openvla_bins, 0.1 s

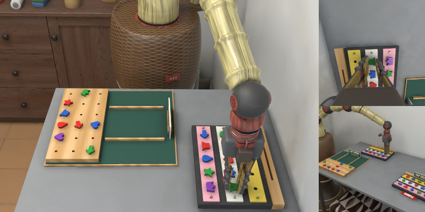R 195 200 1049, -1 77 64, -100 -1 0, 21. Base. Camera 871, 1 -77 -64

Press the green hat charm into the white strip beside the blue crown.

128 129 130 128 128 128 25 128 128 128
